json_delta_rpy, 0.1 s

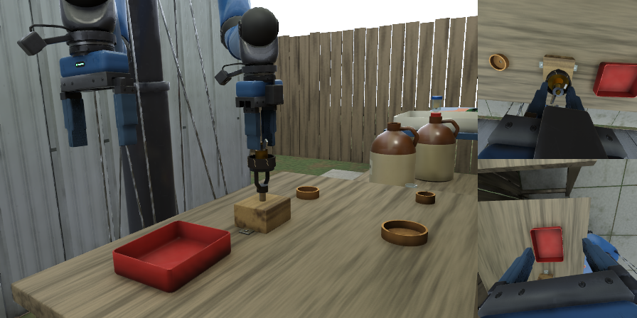R 412 -443 223, 8 -5 -100, -97 -25 -6, 94. L 465 -124 176, 0 0 -100, 0 -100 0, 38. Base. Camera 955 -736 303, -66 73 -20, 75 66 -4

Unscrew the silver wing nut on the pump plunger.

{"left": {"grip": 0.53}}
